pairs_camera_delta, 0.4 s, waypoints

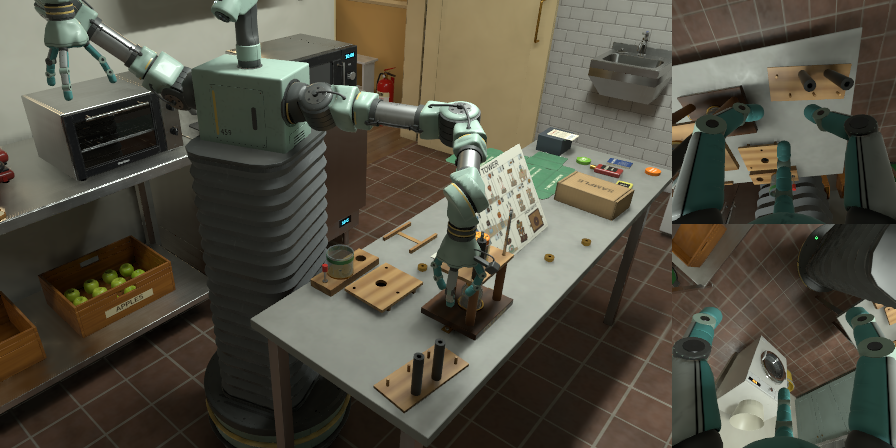R -611 -331 1347, 1 86 51, 92 19 -33, 142, tips 0 -82 147, 71 41 147, -71 41 147. L 263 150 1268, 1 86 52, -38 48 -79, 53, tips 0 34 147, 30 -17 147, -29 -17 146. Base. Camera 1001, -1 -86 -51

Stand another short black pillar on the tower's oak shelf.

R: position x=+0 y=+1 z=-1 rotation rx=+0.1 ry=+0.0 rz=+0.0 | L: position x=-26 y=+91 z=+5 rotation rx=-0.2 ry=+0.1 rz=-0.1 thumb thumb_x=+0 thumb_y=+0 thumb_z=+0 index index_x=+0 index_y=+1 index_z=+0 middle middle_x=-1 middle_y=+0 middle_z=+0 | base forward=+0 left=+0 turn_left=+0.0
